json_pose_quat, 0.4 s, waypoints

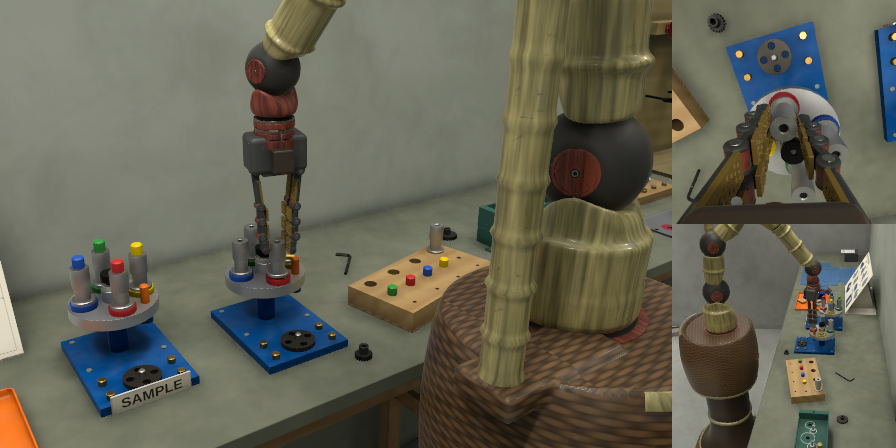R 481 165 177, 0 0 -100, 22 98 0, 26. Base. Camera -416 675 618, 76 -53 -37, -57 -82 1
{"arm": {"position": [0.481, 0.165, 0.177], "rotation": [0.002, 0.111, 0.994, -0.002], "gripper": 0.026}, "base": [0.000, 0.000, 0.000]}

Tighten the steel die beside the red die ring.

{"arm": {"position": [0.481, 0.165, 0.178], "rotation": [0.001, 0.522, 0.853, -0.002], "gripper": 0.000}}
